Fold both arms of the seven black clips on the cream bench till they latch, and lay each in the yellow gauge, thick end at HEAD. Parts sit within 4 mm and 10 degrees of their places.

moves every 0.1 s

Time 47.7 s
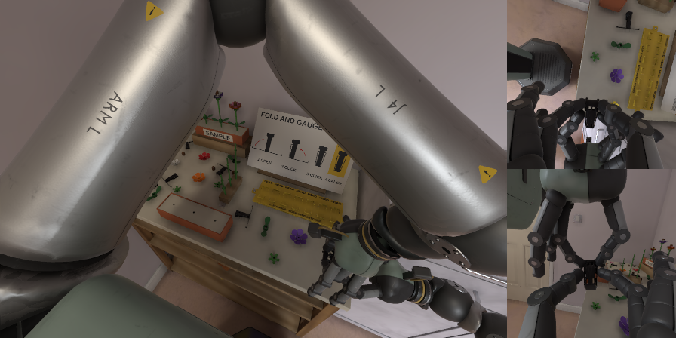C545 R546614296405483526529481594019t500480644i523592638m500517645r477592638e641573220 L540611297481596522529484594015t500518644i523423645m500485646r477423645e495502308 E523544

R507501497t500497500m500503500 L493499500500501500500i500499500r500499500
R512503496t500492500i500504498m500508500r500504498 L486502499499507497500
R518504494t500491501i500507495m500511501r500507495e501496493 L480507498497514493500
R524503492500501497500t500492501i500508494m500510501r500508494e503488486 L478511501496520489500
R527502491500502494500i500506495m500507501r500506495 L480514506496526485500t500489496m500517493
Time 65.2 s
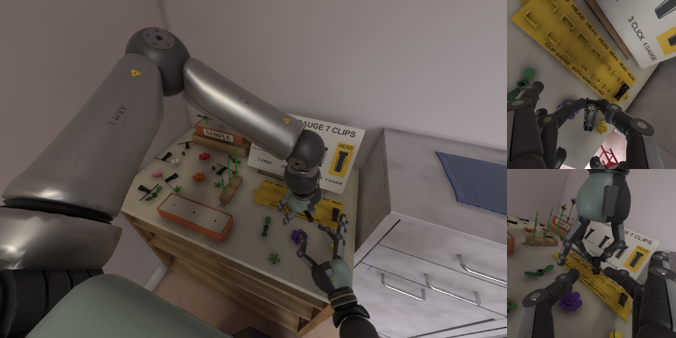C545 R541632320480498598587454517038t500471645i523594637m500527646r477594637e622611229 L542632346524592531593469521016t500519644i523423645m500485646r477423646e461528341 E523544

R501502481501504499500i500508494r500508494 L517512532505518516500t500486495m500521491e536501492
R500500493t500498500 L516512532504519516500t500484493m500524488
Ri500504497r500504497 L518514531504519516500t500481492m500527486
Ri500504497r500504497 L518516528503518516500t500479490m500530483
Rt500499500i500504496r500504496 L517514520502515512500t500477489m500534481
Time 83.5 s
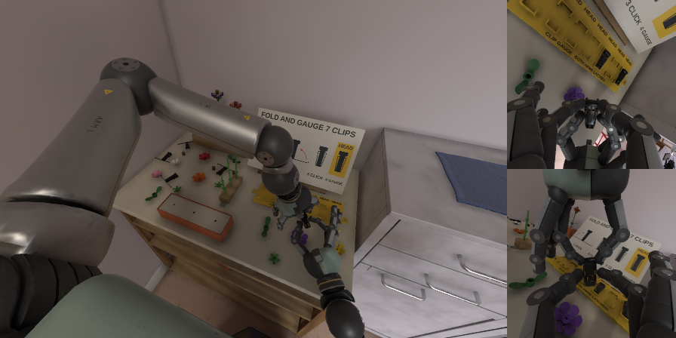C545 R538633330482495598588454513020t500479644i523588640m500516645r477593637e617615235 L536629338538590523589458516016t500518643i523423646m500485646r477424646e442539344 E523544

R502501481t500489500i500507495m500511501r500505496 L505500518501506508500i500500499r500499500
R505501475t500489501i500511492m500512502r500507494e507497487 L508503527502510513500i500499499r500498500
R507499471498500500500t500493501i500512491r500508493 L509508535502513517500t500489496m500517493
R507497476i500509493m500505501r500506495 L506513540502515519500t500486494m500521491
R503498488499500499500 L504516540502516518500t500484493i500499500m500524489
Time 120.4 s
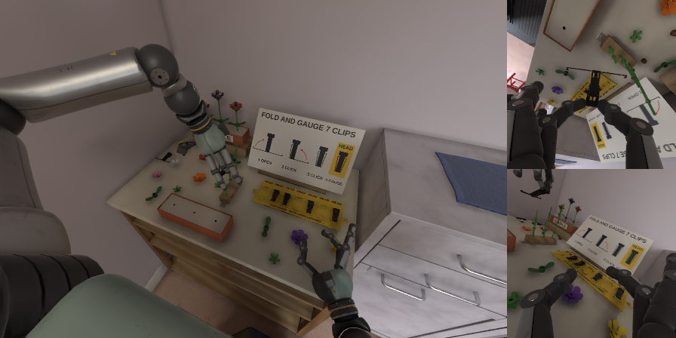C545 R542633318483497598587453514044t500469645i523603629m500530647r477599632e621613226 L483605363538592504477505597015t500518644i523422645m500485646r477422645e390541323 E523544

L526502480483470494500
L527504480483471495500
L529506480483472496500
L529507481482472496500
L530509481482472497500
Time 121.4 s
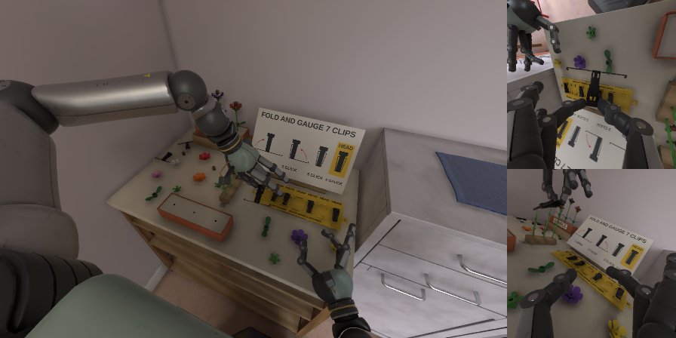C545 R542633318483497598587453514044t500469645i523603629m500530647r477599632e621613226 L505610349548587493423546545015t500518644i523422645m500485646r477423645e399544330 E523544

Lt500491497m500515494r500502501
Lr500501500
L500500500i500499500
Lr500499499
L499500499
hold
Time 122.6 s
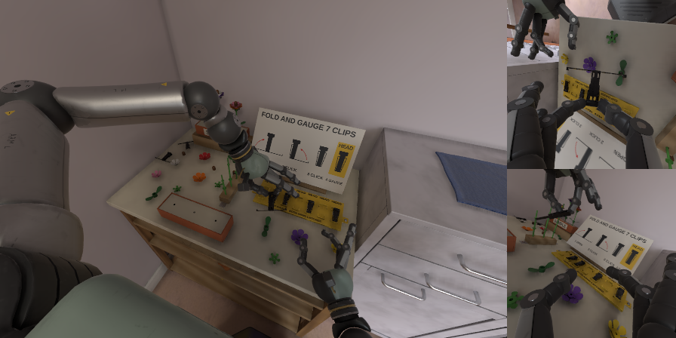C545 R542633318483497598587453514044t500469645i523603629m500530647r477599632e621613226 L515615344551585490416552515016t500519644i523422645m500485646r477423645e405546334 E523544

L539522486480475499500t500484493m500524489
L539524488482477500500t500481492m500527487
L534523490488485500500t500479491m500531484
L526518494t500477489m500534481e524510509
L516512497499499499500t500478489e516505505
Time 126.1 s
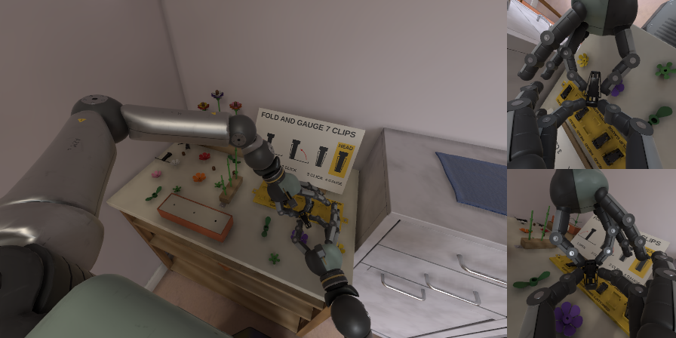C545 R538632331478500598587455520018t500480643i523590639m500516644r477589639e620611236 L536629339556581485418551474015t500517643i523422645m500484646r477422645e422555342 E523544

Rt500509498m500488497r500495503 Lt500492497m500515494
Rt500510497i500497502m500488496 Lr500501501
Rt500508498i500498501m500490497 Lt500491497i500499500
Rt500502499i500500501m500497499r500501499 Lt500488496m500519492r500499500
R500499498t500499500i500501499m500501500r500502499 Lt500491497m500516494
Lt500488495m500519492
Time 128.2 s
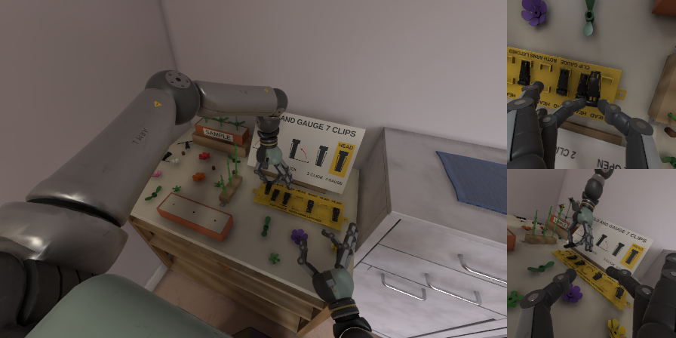C545 R542632317483498598587453514044t500468645i523603629m500530647r477603629e621613226 L516640381507598479404513525015t500518644i523422645m500485646r477423646e463545344 E523544

L494505512501506505500
L496503505501503503500t500484493i500501500m500527487r500501500
L497501501t500490496i500503501m500518492r500502501
Lt500491497i500501500m500515494r500501500
L498500499t500491497
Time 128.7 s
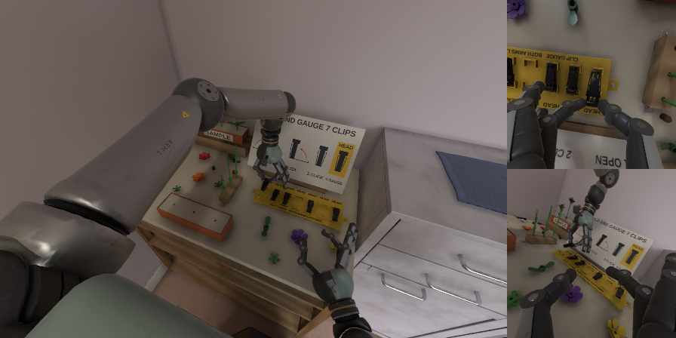C545 R541632317482498598587453515044t500468645i523603629m500530647r477603629e621613226 L514642386498598480406505534016t500518644i523424646m500484646r477424646e472547342 E523544

Lr500499499
hold
R499499499
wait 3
L498499498
hold
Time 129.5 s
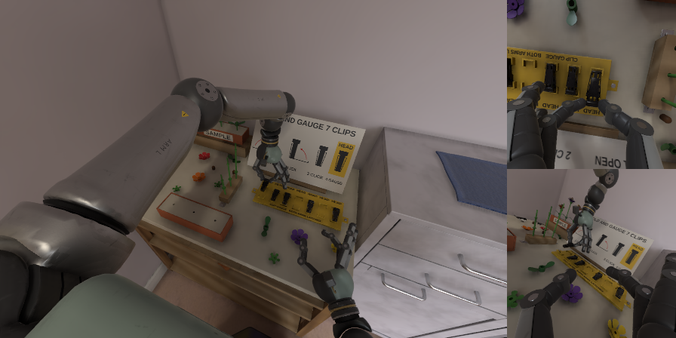C545 R541632317482498598587453515044t500468645i523603629m500530647r477603629e621613226 L514643386498598480406505534016t500519644i523424646m500485646r477423645e471547342 E523544

hold
hold
L498505498498500501500
L497510498497500501500
L499512498497500501500
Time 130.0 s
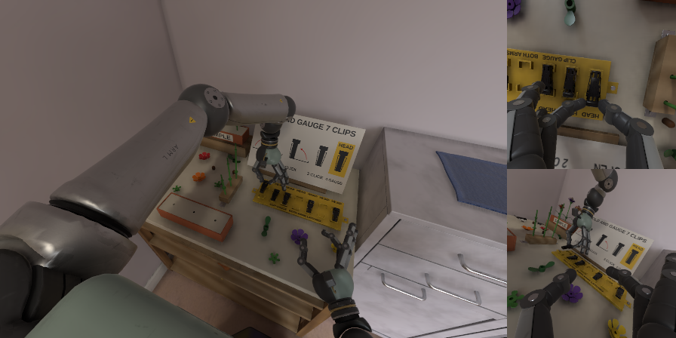C545 R541632317482498598587453515044t500468645i523603629m500530647r477603629e621613226 L513645386497597477406505533016t500519644i523424646m500485646r477423645e474549342 E523544

L499510498
L499511498
L498510499501500500500
L499508498
L499504498
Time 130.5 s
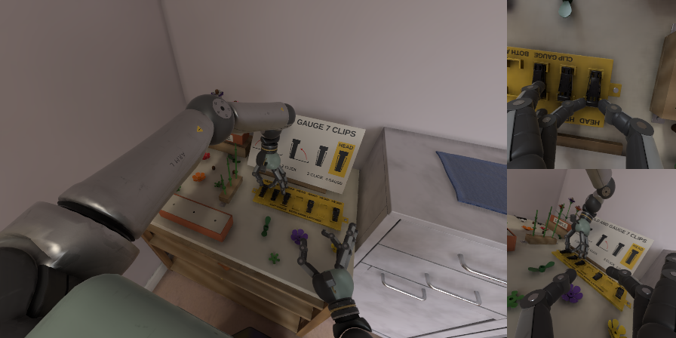C545 R541632317482498598587453515044t500468645i523603629m500530647r477603629e621613226 L513651386497597477406505534016t500519644i523424646m500485646r477423645e476554341 E523544

L499502497
L498501496
L497500496
L497501495
L498502495
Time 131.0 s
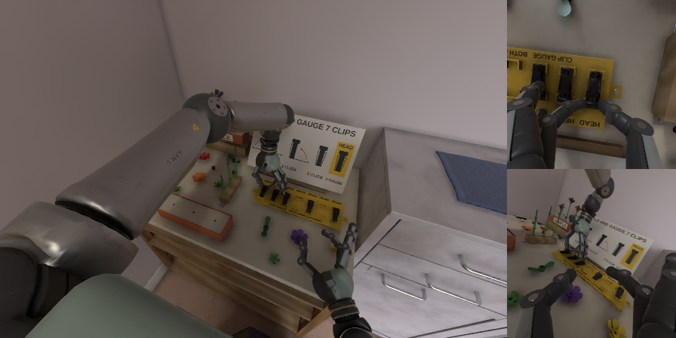C545 R541632317482498598587453515044t500468645i523603629m500530647r477603629e621613226 L513652385497597477406505533016t500518644i523424646m500485646r477423645e474554341 E523544

L498503496
hold
hold
hold
L498501498t500495499i500499500m500508498
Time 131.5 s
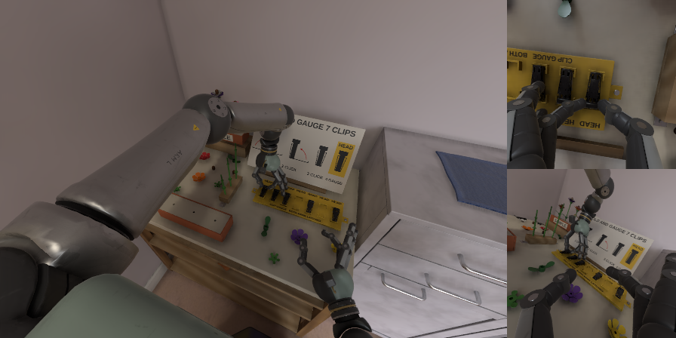C545 R541632317482498598587453515044t500468645i523603629m500530647r477603629e621613226 L513652385497597477406505534016t500518644i523424646m500485646r477423645e475554342 E523544

L498500498t500501500i500499500m500500501
Li500501500m500499500
L499500498i500501500
Lt500501500m500499500
Li500498499m500498500r500498499
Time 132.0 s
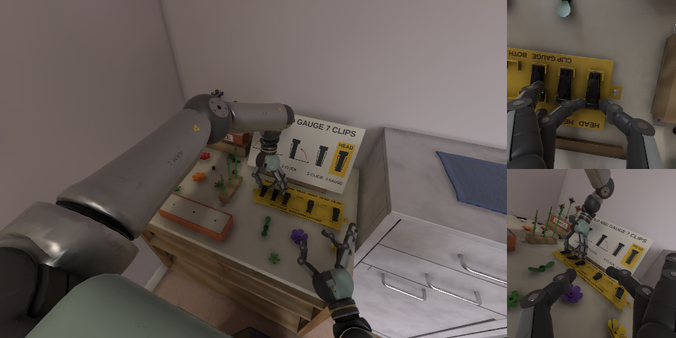C545 R541632317482498598587453515044t500468645i523603629m500530647r477603629e621613226 L513652385497597477406505533019t500521644i523424645m500484646r477423645e475554341 E523544

Lt500502500m500496500
hold
Li500493497m500497500r500494497
L499498498i500484492r500488494
L499495499t500501500i500485492r500482489
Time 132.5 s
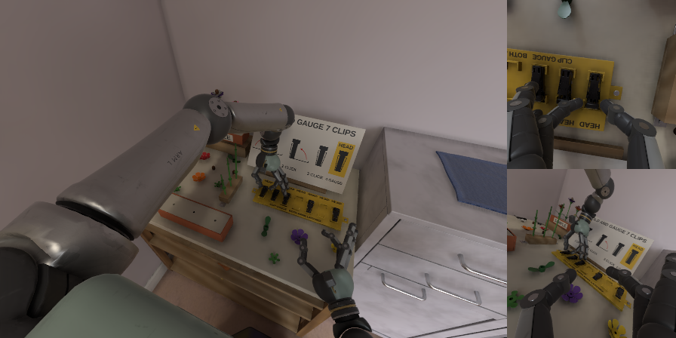C545 R541632317482498598587453515044t500468645i523603629m500530647r477603629e621613226 L513652385497597477406505534025t500522644i523413641m500479646r477414641e475554341 E523544

L499491499t500503501i500487491m500497501r500484490
L499480500i500489492r500487491
L498468500t500502500i500490493
L491460492r500496497
L483458484501498502500e468462504
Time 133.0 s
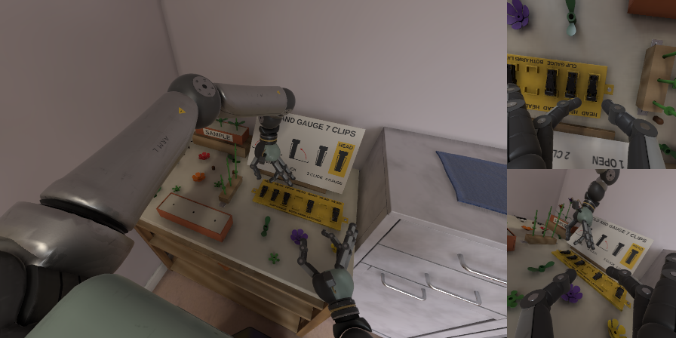C545 R541632317482498598587453515044t500468645i523603629m500530647r477603629e620613226 L510637383497597478406504533030t500525645i523399631m500477647r477398630e470545342 E523544

L479459480505494507500i500498498r500499499e470460501
L480462479509490513500e484457493
L483467479511487516500e497461489
L486472481512486516500e506467487
L490481486511488513500e512475488
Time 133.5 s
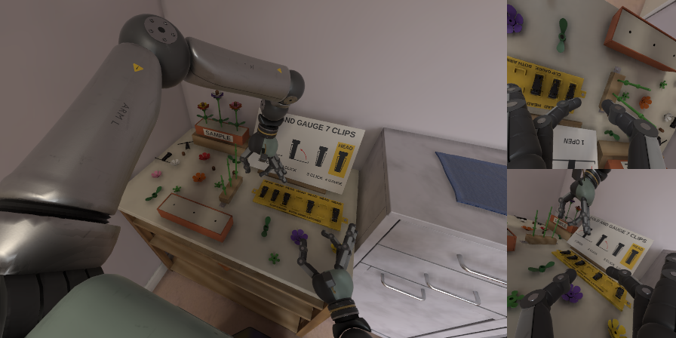C545 R541633317482498598587453515044t500468645i523603629m500530647r477603629e620613227 L501620374477597493403477511030t500525645i523399631m500477647r477399631e461524339 E523544

L492490491509491510500r500498498e514484490
L495495495506494506500e513490493
L498498498503497503500e509495495
L499499499
hold
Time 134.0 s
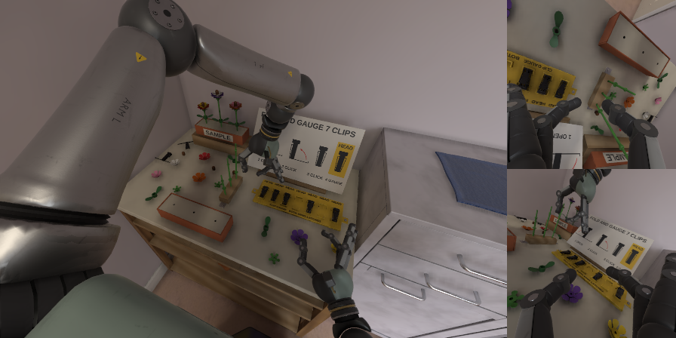C545 R541633317482498598587453515044t500468645i523603629m500530647r477603629e620613226 L499619372469595498405469501030t500525645i523399631m500477647r477399631e465518335 E523544

hold
B500503495
B499512483
B498525466
B497536452
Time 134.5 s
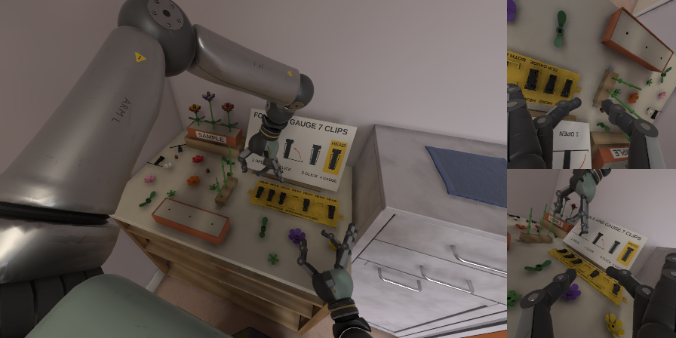C545 R541633318482498598587454515044t500468645i523603629m500530647r477603629e621613229 L499619372469595498405469501030t500525645i523399631m500477647r477399631e463518335 E523544

L495500500 B496544441
B496548436
B497548436
B498543442
B498534453
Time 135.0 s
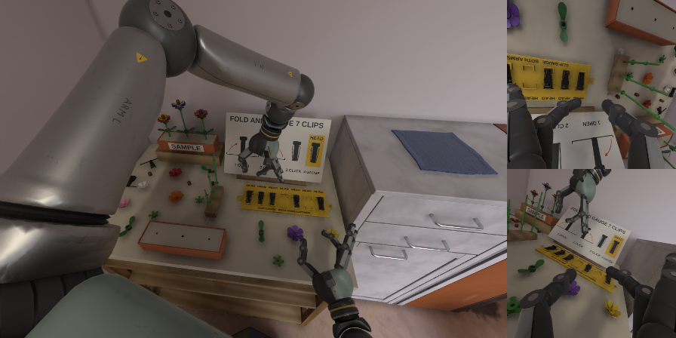C545 R542633317482498598587453515044t500468645i523603629m500530647r477603629e623613228 L500619372469595498405469501030t500525645i523399631m500477647r477399631e466518334 E523544

B498521470
B499509487
hold
hold
hold
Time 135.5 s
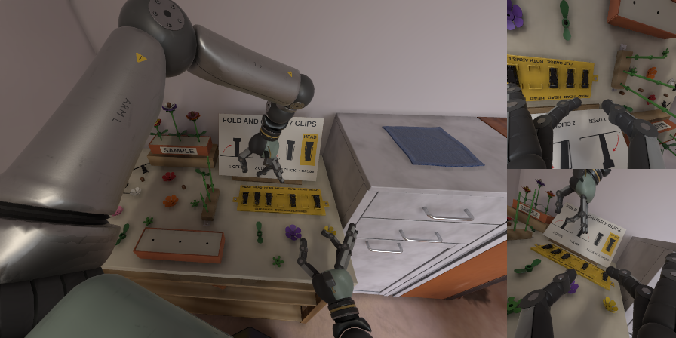C545 R541633317482498598587453514044t500468645i523603629m500530647r477603629e620613227 L499619372469595498405469501030t500525645i523399631m500477647r477399631e465518336 E523544

hold
hold
L490494510500500498500t500502500m500498500
L480489521500500495500
L466488527500499492500
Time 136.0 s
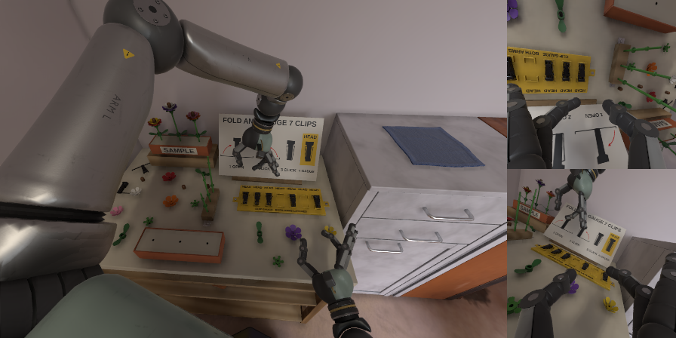C545 R541633317482498598587453515044t500468645i523603629m500530647r477603629e620613226 L494616378474596498403474501033t500526645i523399631m500475647r477399631e460517336 E523544

L454492528500499490500
L445498525500499489500
L442503521500499490500
L443507515500499491500
L443509512501499492500e442521497
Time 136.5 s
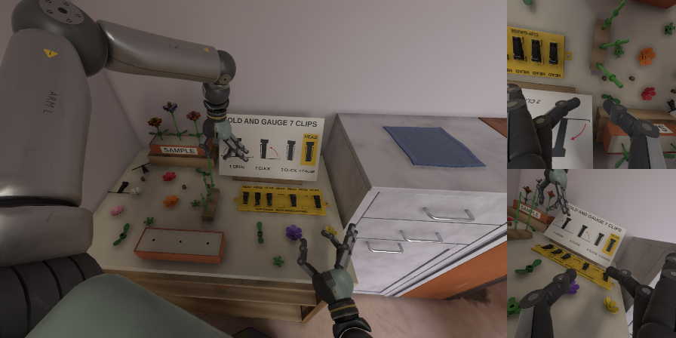C545 R542633317482498598587453515044t500468645i523603629m500530647r477603629e621613226 L465617390492600497400492499034t500527645i523399631m500475647r477399631e430519336 E523544

L443512509501500493500e445524494
L443513507500500493500e452526492
L442514505500499494500
L442515504501499495500e462523488
L444515503501500496500e468521488
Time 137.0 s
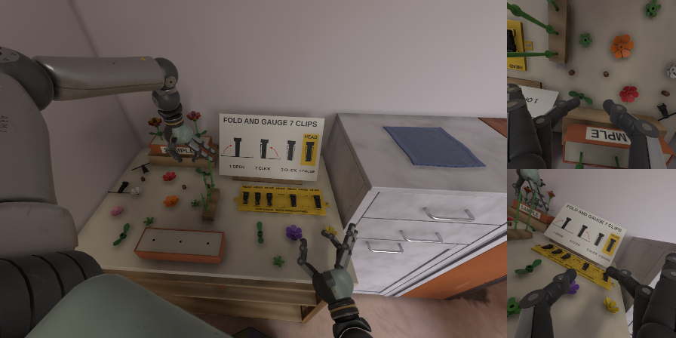C545 R542633317482498598587453515044t500468645i523603629m500530647r477603629e621613226 L434625394504600498400504499034t500527645i523399631m500475647r477399631e404532330 E523544

L444516501501499497500e474522490
L443517500e478520490
L445516500e484517492
L445516499e488516494
L445517498e491516496
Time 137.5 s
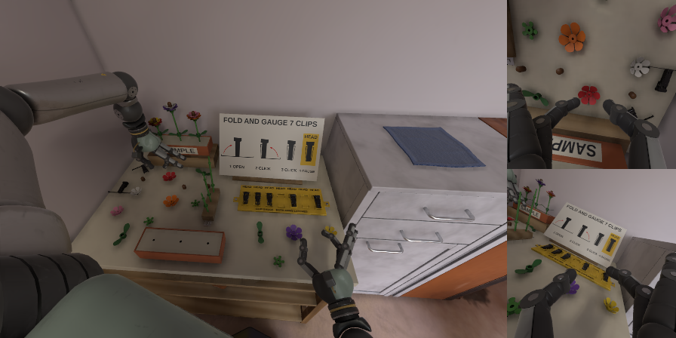C545 R542633317482498598587453515044t500468645i523603629m500530647r477603629e621613226 L403634395506600499400506498034t500527645i523399631m500475647r477399631e392542324 E523544

L446517498e494517498
L445517498
L444517497
L446516497501500501500
L457513497
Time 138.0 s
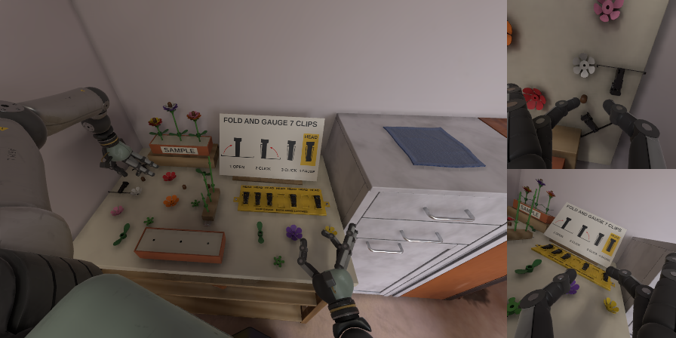C545 R542633317482498598587453515044t500468645i523603629m500530647r477603629e621613226 L374644394506600499400506498034t500527645i523399631m500475647r477399631e391550325 E523544

L469509497
L481504498
L491501499
L497500499
hold
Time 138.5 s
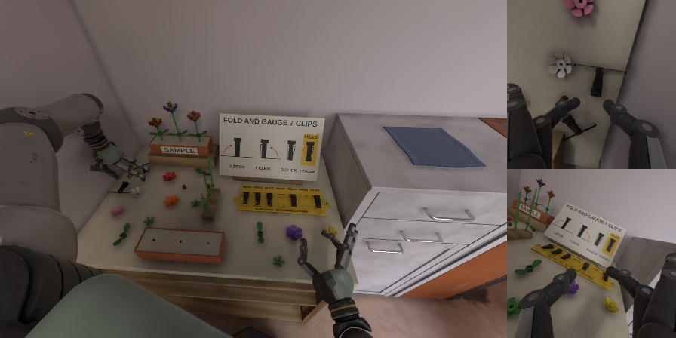C545 R542633317482498598587453515044t500468645i523603629m500530647r477603629e621613226 L366647394505600500400505499034t500527645i523399631m500475647r477399631e395554328 E523544

hold
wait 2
L501498498
L503498498
hold
hold
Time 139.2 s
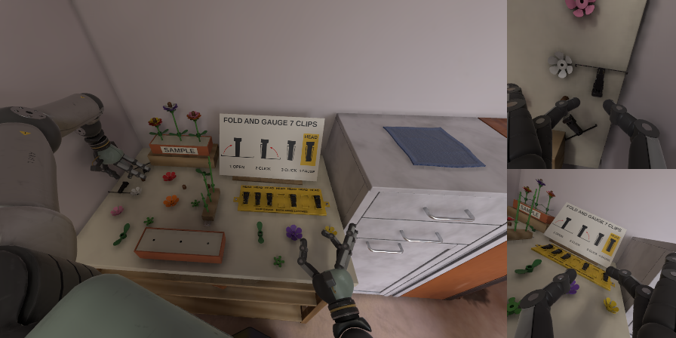C545 R542633317482498598587453515044t500468645i523603629m500530647r477603629e621613226 L367647394505600500400505499034t500527645i523399631m500475647r477399631e394554327 E523544

L499507499500497503500e504509502
L496515500500494506500t500499500i500498498m500502500r500498498e505515504
L497516500m500503499e506514504
L499514499t500492498i500501500m500513496r500500499e505510503
L500510498t500498500i500498498m500502500r500498498e504507502
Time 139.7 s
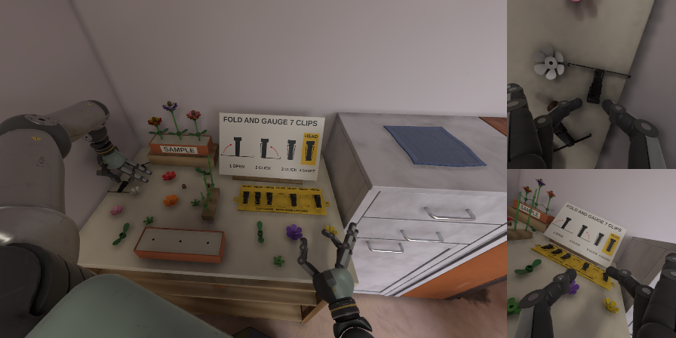C545 R542632317482498598587453515044t500468645i523603629m500530647r477603629e622613226 L366654394500600499400500493025t500524644i523401632m500481645r477401632e396559328 E523544

L501507498501500500500t500496499i500498498m500506499r500498498e502506501
L501504499t500489497i500499499m500514495r500499499
Lt500499501i500496496m500500501r500496497
L502500499t500501501m500498501
L502500499500500500500t500492498i500497497m500512496r500498498
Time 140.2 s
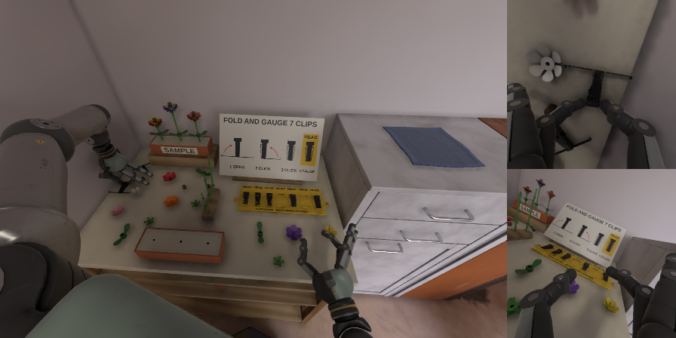C545 R542633318482498598587453515044t500468645i523603629m500530647r477603629e621613227 L366656395500600500400500493021t500522644i523402633m500483646r477399631e396561329 E523544

Lt500483493i500501500m500527487r500503502
L501500499t500477490i500504503m500532482r500506505
L502494499t500479491i500505503m500528485r500506505
L502487499t500477490i500503502m500529484r500506505
L501477498i500502501m500530483r500507505
